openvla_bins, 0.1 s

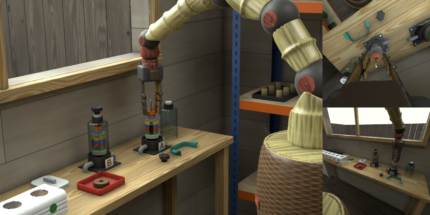R -40 6 2082, 2 97 26, -88 14 -45, 42. Base. Camera 695, -2 -97 -25

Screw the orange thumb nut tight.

128 128 128 128 128 128 38 128 128 128
